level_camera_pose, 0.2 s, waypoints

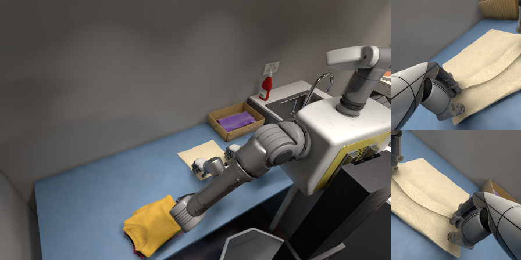R 268 1054 946, -4 100 5, -55 -7 83, 16, tips 16 35 134, 25 67 136, 7 67 135, -11 67 131. L 91 1054 840, -4 100 6, 54 7 -84, 22, tips 15 -32 134, 25 -69 135, 6 -69 135, -11 -70 132. Base. Camera 1081, 4 66 75, 100 -5 0
R567764487496600505445493583016t500500500i500500500m500500500r500500500 L523763460496600506554507416022t500500500i500500500m500500500r500500500 B500500500

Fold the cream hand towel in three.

R566764488497600504445495583023t500497500i500503500m500503500r500503500 L522764461497600506555507416028t500502500i500498500m500497500r500497500
